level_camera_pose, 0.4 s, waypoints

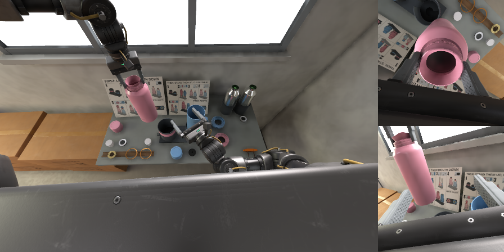R -24 491 329, -59 0 81, 81 0 59, 110. L -247 395 447, 0 100 0, -92 0 -38, 69. Base. Camera 874, 0 87 49, 100 0 0
R494623332441500581581500559110 L438599362500600500408500462069 B500500500

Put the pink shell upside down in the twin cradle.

L454581359500600500463500407059
